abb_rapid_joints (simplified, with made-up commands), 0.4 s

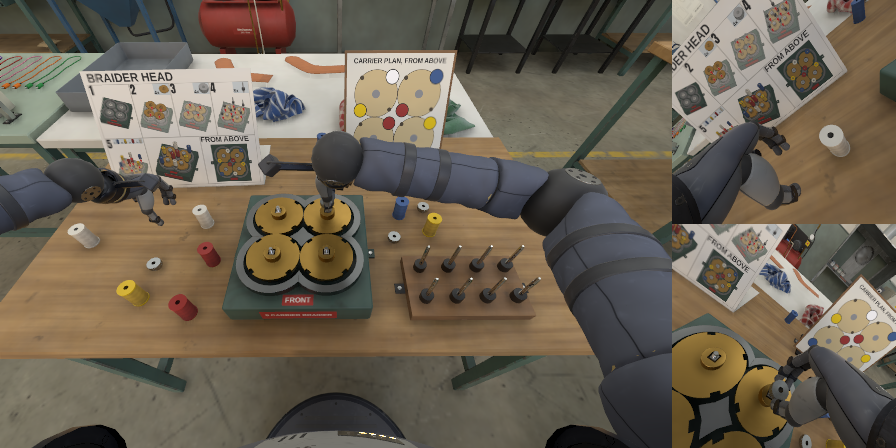R joints 76 18 -81 103 41 -90 79, 540 18 130, 0 1 -100, 100 3 0, 20, tips 15 27 125, 24 62 126, 6 60 125, -10 42 56, -22 42 51. L joints 85 72 -103 96 62 -41 41, 570 419 62, 0 0 -100, -100 -4 0, 50, tips 15 -14 124, 24 -79 126, 6 -79 125, -10 -40 66, -21 -39 59. Torso joints 686. Base. Head 0 52. Camera 126 0 571, 62 0 -78, 0 -100 0
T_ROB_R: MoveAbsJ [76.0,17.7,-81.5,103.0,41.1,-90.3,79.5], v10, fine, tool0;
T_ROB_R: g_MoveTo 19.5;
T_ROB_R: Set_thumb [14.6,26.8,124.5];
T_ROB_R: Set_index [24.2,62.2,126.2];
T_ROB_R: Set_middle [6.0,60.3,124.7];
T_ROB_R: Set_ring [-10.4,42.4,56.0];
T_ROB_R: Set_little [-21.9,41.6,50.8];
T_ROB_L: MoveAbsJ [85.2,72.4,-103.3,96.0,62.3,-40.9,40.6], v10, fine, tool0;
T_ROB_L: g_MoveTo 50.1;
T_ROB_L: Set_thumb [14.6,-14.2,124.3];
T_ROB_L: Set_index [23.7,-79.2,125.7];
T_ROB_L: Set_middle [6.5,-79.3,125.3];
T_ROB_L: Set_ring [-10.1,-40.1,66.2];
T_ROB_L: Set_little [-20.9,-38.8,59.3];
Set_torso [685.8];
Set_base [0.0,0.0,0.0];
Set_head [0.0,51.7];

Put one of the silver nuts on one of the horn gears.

T_ROB_R: MoveAbsJ [74.7,18.4,-82.1,103.1,39.5,-88.5,79.4], v30, fine, tool0;
T_ROB_R: g_MoveTo 4.7;
T_ROB_R: Set_thumb [18.5,55.0,114.7];
T_ROB_R: Set_index [21.1,45.4,120.1];
T_ROB_R: Set_middle [5.6,49.9,120.2];
T_ROB_R: Set_ring [-10.6,42.1,56.1];
T_ROB_R: Set_little [-21.4,41.4,51.0];
T_ROB_L: MoveAbsJ [85.2,72.2,-103.3,95.8,62.5,-40.9,40.5], v10, fine, tool0;
T_ROB_L: g_MoveTo 50.0;
T_ROB_L: Set_thumb [14.6,-14.0,124.3];
T_ROB_L: Set_index [23.3,-80.2,125.7];
T_ROB_L: Set_middle [6.4,-80.2,125.2];
T_ROB_L: Set_ring [-10.2,-40.1,66.0];
T_ROB_L: Set_little [-20.7,-38.8,59.6];
